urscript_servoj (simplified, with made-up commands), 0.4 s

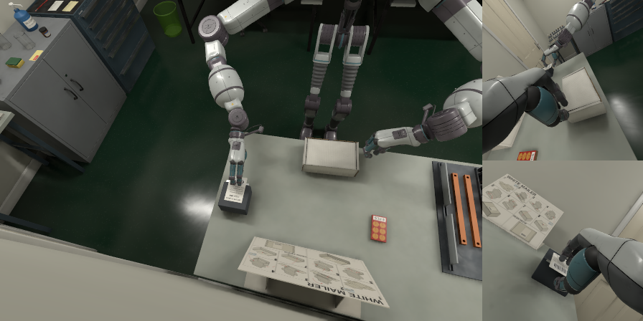R joints 79 60 -78 92 -10 -26 91, 885 -369 85, 58 5 -81, 81 7 58, 42, tips 21 27 153, 30 89 154, 6 90 154. L joints 77 50 -56 100 99 -62 -42, 703 146 156, 4 -17 -98, -22 96 -17, 8, tips 22 -44 153, 30 -72 155, 6 -72 154. Torso joints 484. Base. Camera 1292 -138 1094, -43 -21 -88, -24 96 -12
right: servoj([1.3857, 1.0428, -1.3548, 1.5992, -0.1697, -0.4605, 1.5861])
right: rq_move(164)
right: set_thumb([0.021, 0.027, 0.153])
right: set_index([0.030, 0.089, 0.154])
right: set_middle([0.006, 0.090, 0.154])
left: servoj([1.3502, 0.8801, -0.9727, 1.7386, 1.7299, -1.0748, -0.7250])
left: rq_move(237)
left: set_thumb([0.022, -0.044, 0.153])
left: set_index([0.030, -0.072, 0.155])
left: set_middle([0.006, -0.072, 0.154])
set_torso([0.484])
set_base([0.000, 0.000, 0.0000])

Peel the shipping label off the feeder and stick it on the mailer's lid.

right: servoj([1.3839, 1.0435, -1.3531, 1.6006, -0.1724, -0.4617, 1.5876])
right: rq_move(188)
right: set_thumb([0.022, 0.031, 0.153])
right: set_index([0.030, 0.083, 0.154])
right: set_middle([0.006, 0.082, 0.154])
left: servoj([1.3503, 0.8805, -0.9727, 1.7395, 1.7294, -1.0746, -0.7243])
left: rq_move(238)
left: set_middle([0.006, -0.073, 0.154])
